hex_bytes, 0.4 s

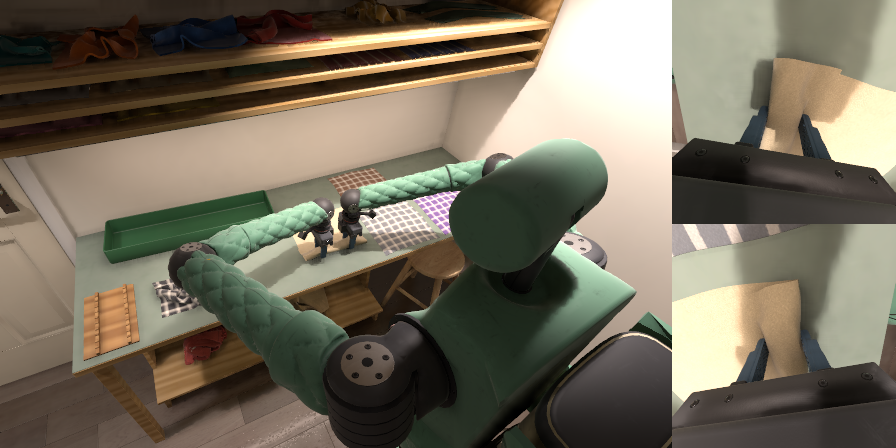R 92 1029 1019, 0 100 2, 45 2 -89, 45. L -17 1030 966, -1 100 2, -44 -2 90, 43. Base. Camera 1045, 3 68 74, 100 -4 0

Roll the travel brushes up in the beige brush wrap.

800800800800800800A467FC805805800800800AAF800800800
